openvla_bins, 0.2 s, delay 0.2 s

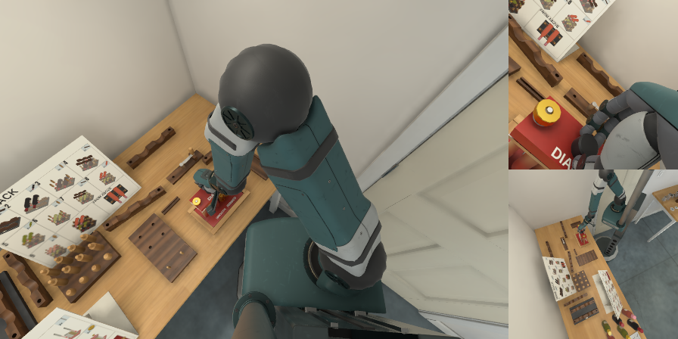R -157 67 787, -1 44 90, -79 -56 27, 18, tips 14 29 124, 23 64 125, 5 62 125. Base. Head 4 64. Camera 930, 0 -45 -90

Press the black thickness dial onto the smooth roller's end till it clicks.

128 128 127 128 128 128 10 128 128 128 128 128 128 128 128 128 128 128 128 128 128
